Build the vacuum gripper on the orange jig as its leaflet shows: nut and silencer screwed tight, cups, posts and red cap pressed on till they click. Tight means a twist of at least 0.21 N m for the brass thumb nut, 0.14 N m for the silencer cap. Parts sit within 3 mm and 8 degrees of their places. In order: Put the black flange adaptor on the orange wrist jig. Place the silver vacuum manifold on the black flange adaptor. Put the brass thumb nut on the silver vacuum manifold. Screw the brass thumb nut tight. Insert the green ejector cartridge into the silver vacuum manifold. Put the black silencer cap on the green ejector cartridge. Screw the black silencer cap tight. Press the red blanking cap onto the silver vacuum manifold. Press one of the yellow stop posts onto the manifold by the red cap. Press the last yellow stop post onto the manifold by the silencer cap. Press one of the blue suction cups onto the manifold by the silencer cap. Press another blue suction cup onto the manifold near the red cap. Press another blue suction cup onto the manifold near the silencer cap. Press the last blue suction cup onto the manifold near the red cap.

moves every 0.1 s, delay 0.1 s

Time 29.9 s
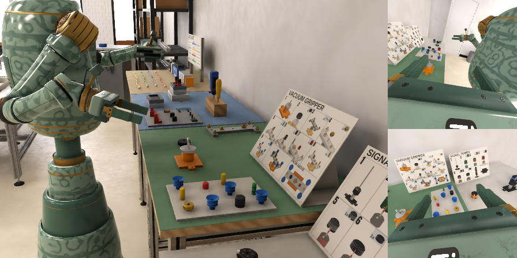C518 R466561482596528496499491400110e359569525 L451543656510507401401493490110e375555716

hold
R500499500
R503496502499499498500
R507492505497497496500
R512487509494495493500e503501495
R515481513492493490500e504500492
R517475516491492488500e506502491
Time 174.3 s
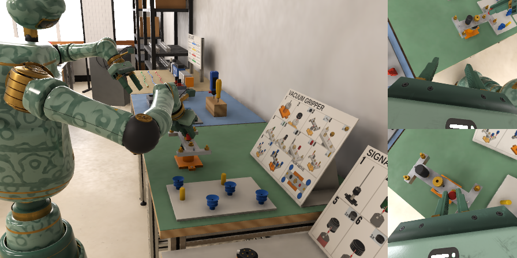C518 R497601554535579551583499444019e466564455 L440575625557577471455500411064e344544670

R502508503
R500506500
R500505499
R500505500
R500506500
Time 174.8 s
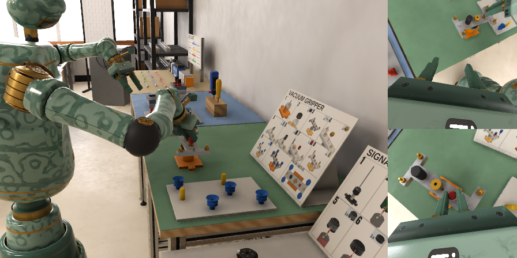C518 R498605556536578552583499444019e466567457 L440575625557577471455499411064e344544670

R500506500
R500506499
R500508499
hold
hold
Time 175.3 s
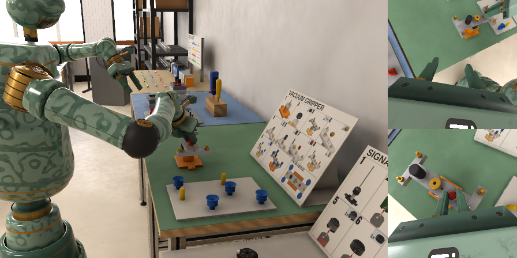C518 R498606556536577552583499444019e465568457 L440575625557577471455500411064e344544670

R500503500
R500499500
R500498500
hold
hold
hold
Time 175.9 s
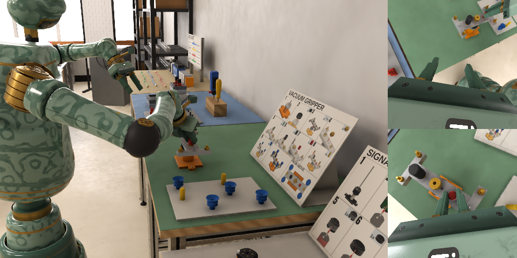C518 R498606556536578551583499444019e466567457 L440575625557577471455499411064e344544670

R500498500500500500517
hold
hold
hold
hold
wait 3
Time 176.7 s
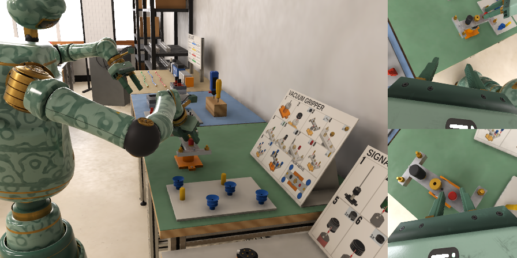C518 R499606556536578551583499444036e466567457 L440575625557577471455499411064e344544670

R499487497500500500503
R499476494500501500500
R505477485500506500500
R512486476499511501500
R519497471499514501500
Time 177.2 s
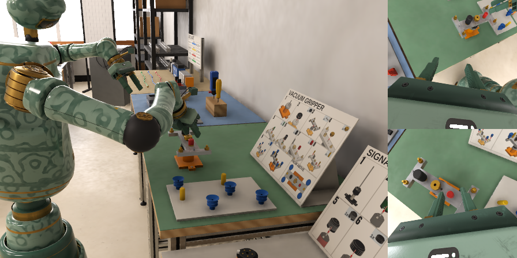C518 R501598550540578548577499437039e466562453 L440575625557577471455499411064e344544670

R521507469499516500500
R521512470499517500500
R521513470500517500500
R522514470500517500500
R521515471500516499500
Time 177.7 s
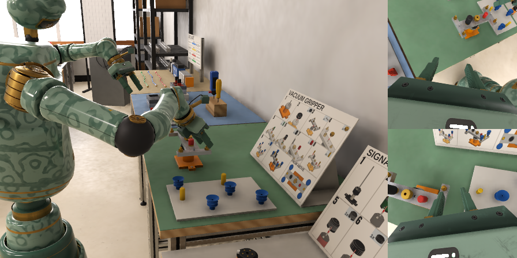C518 R512603533552579533554499416039e463563446 L440575625557577471455499411064e344544670

R520515472501516498500
R519515473501515498500
R517516476501513498500
R513517481501510499500
R507516489501506499500
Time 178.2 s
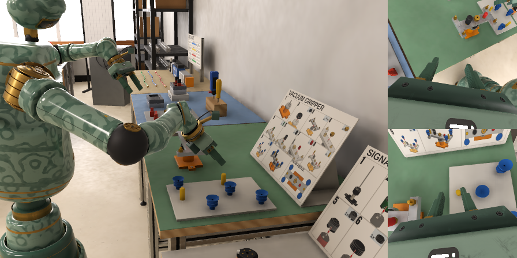C518 R522612520561577520531500405039e460566442 L440575625557577471455499411064e344544670

R502515496
R500509499
hold
hold
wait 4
R502507502
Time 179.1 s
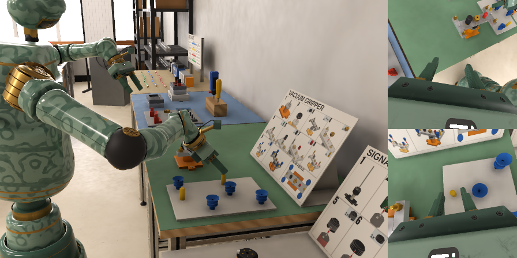C518 R522617519562576519530500404039e459568442 L440575625557577471455499411064e344544670

R505514503
R505517503499500500500
R504514502
R502510501
R502507499
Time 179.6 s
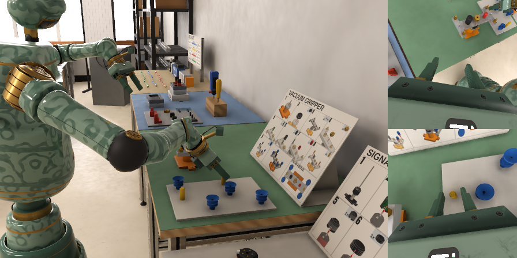C518 R525624520562576519530499405039e459571445 L440575625557577471455499411064e344544670

hold
R500501500
hold
hold
R499499500500500500461
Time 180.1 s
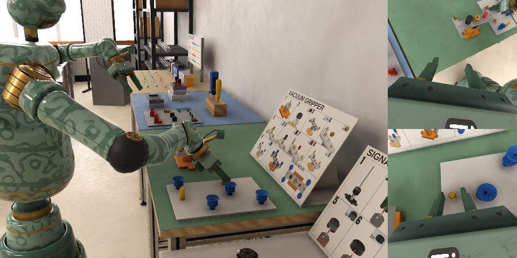C518 R525625520562576519530499405039e459572446 L440575625557577471455499411064e344544670

hold
hold
hold
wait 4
R500492500
R499483500
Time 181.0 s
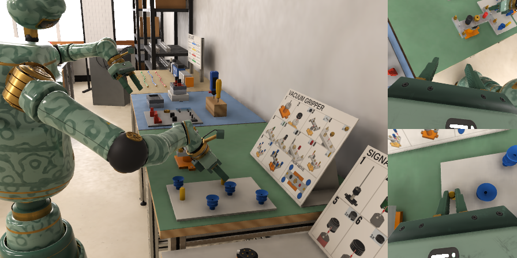C518 R525624520562576519530499405014e459571445 L440575625557577471455499411064e344544670

R492475505
R484471510500499500500
R474470518500497500500
R465471525500496501500
R460472529500496501500
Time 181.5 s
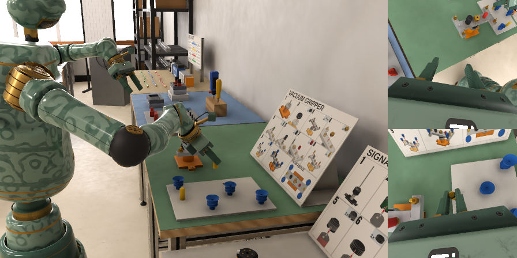C518 R517611526561576521533500405014e461568445 L440575625557577471455499411064e344544670

R459474528499496500500e511491517
R463478525
R469482521500499501500
R478489515
R485496510
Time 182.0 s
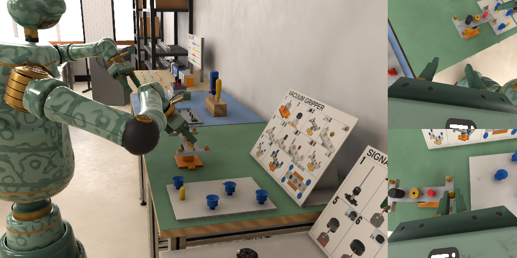C518 R497599540560577523537499407014e466564455 L440575625557577471455499411064e344544670

R493499505
hold
hold
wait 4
R507502503
R515504506
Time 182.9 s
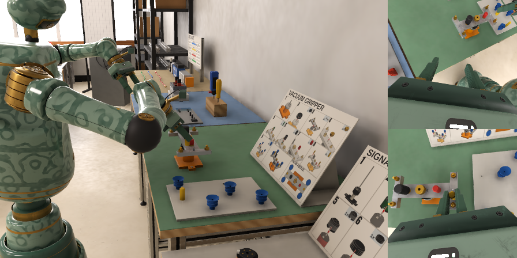C518 R496599541560577523537500407014e467564457 L440575625557577471455499411064e344544670

R514505506500500499500
R509506504
R504506502
R500506500
R499506499
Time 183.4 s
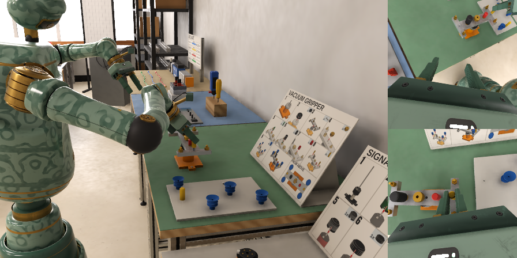C518 R501602544560576523537499407014e467566459 L440575625557577471455499411064e344544670

R499505500
R500505500
R500505500
R499505500
R499506500
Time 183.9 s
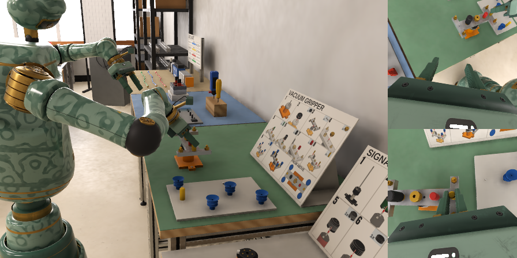C518 R501604544561576523537499407014e466567459 L440575625557577471455499411064e344544670

R499506500
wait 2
R499502500
R499499500
R499498500
hold
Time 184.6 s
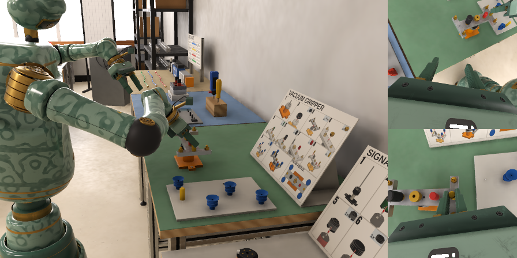C518 R501605544561576523537499407014e466567459 L440575625557577471455499411064e344544670

hold
R499498500500500500518
hold
hold
hold
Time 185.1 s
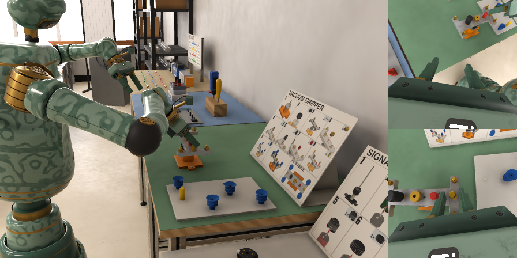C518 R501604544561576523537499407032e466567459 L440575625557577471455499411064e344544670

hold
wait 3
R496490495500500500506
R493482488
R491488475500499501500
R491501462500499502500
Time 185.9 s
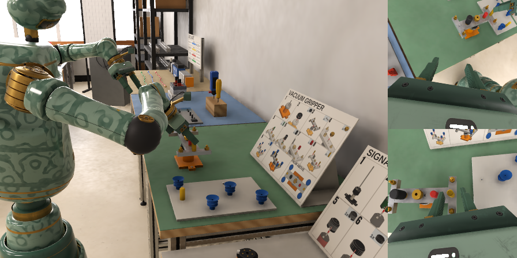C518 R499600538560576523537499407038e465564453 L440575625557577471455499411064e344544670

R493509454500499502500
R494513452499499502500
R493515452499499502500
R492515453499499503500
R490514454499499503500
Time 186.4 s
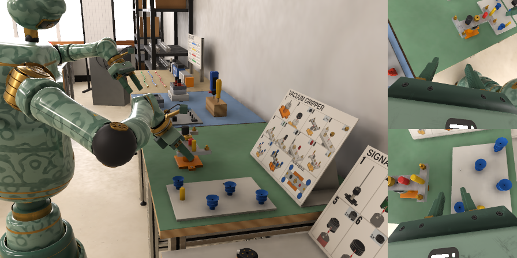C518 R495606515557579524539500408038e455562433 L440575625557577471455499411064e344544670

R489513457499499502500
R489513463
R492513471500499501500
R495514482
R498514492
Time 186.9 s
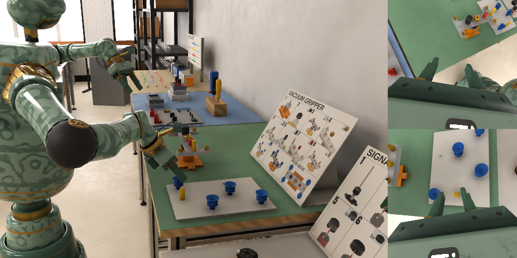C518 R489613495554580525541501409038e439555415 L440575625557577471455499411064e344544670

R500509498
hold
hold
hold
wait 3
R501508501499501500500
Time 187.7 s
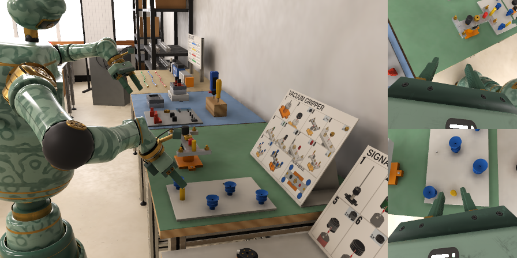C518 R489616494554581525541501409038e437555414 L440575625557577471455499411064e344544670

R503516502
R504517502
R504515502
R503511502
R501507501
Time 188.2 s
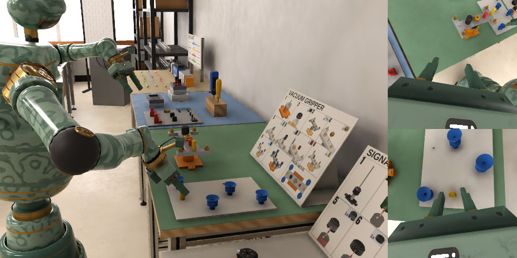C518 R491624496554581523540500408038e439559416 L440575625557577471455499411064e344544670

R500503500
R500501500
hold
hold
R500499500500500500462
hold
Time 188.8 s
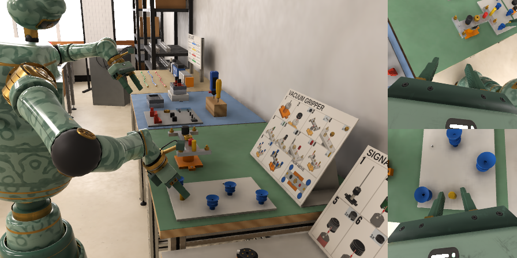C518 R491626496554581523540500408038e440560417 L440575625557577471455499411064e344544670

hold
hold
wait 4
R499492500
R499483500
R499474501
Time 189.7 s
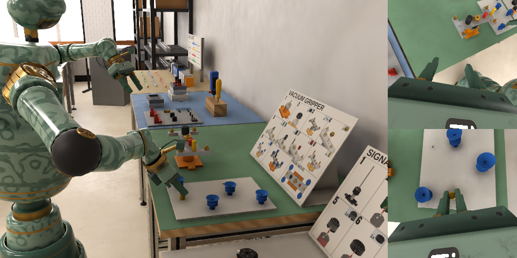C518 R491623496554581523540500408014e439559417 L440575625557577471455499411064e344544670

R497469506500498501500
R492472521499495501500
R488478536499492501500
R488485545499490501500
R488490549499490501500e531510533
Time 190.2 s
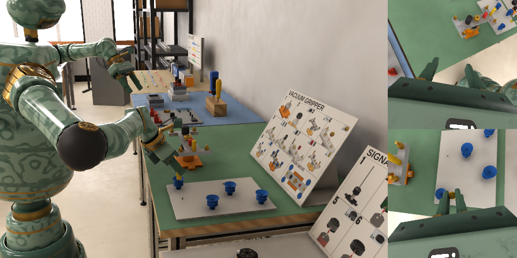C518 R488609507551582527548499412014e447560423 L440575625557577471455500411064e344544670

R486491549500491500500e529511536
R483489547500491500500e526509538
R481488547500490501500
R483488548500490501500
R488489548501489500500
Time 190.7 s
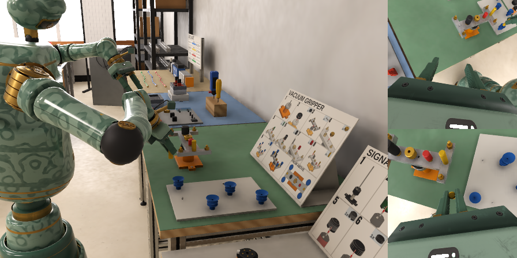C518 R481604531545582534562499421014e459563440 L440575625557577471455500411064e344544670

R493490549501489500500
R499491549501489500500
R504492550501489500500
R509493549501490499500
R511494548502490499500
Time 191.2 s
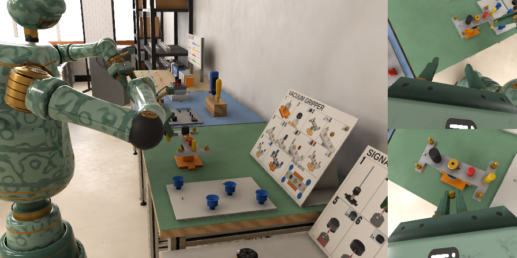C518 R479599561536583543577499437014e469564468 L440575625557577471455500411064e344544670

R512494547502490499500
R512495546502491499500
R511496540502493499500
R510498533502495499500
R507502523
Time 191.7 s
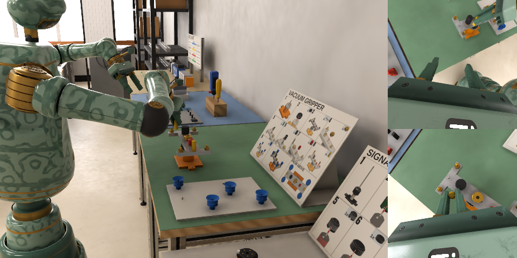C518 R485597583530582549586499449014e470563484 L440575625557577471455500411064e344544670

R505505513
hold
R501501500
hold
hold
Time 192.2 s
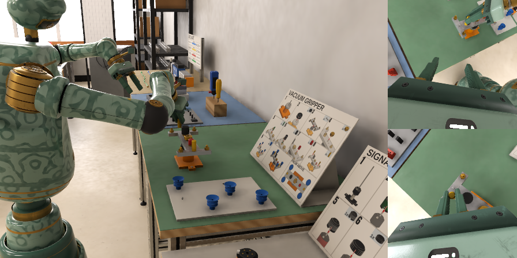C518 R488599590529581551587499451014e469564491 L440575625557577471455499411064e344544670

hold
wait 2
R504502508
R509504515500500499500
R508506514
R504507509500500499500
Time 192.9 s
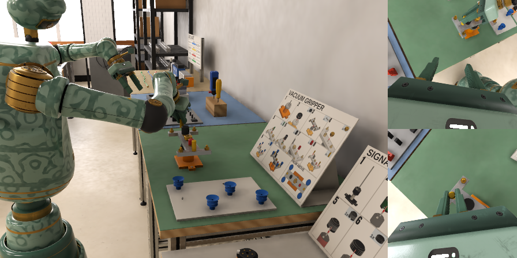C518 R490600594529581551587499451014e468564494 L440575625557577471455499411064e344544670

R502506504
R500505501
R500505500
R500505499
R500507499
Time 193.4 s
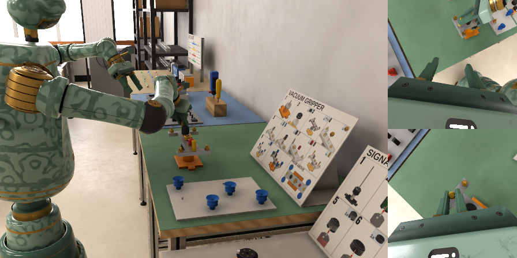C518 R491603596530581551587498451014e467566496 L440575625557577471455500411064e344544670

R500508500
R500505500
R500506500
R500507500
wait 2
R500502500
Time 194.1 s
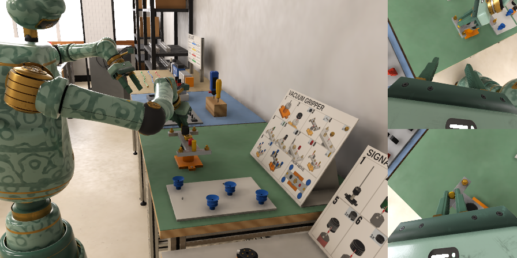C518 R491605596530581551587498451014e467567496 L440575625557577471455500411064e344544670

R500499500
R500498500
hold
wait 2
R500497500500500500518
hold
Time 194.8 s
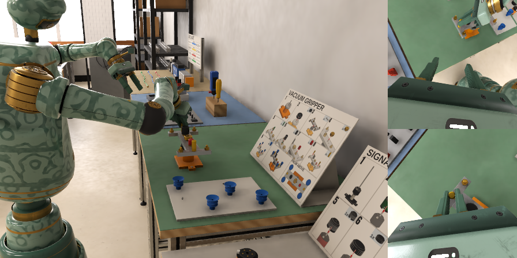C518 R491605596530581550587498451017e467566497 L440575625557577471455499411064e344544670

hold
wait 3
R500500499
hold
hold
hold
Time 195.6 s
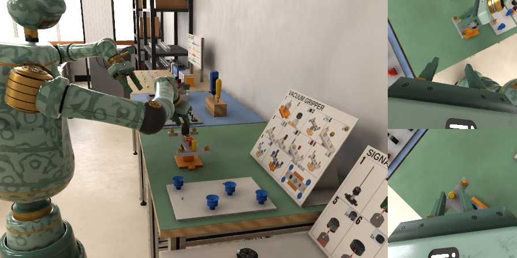C518 R491604596530581550587498451032e467566496 L440575625557577471455499411064e344544670

R498485498500500500528
R497472495
R493469482500502500500
R489474468500504500500
R486487455500505500500
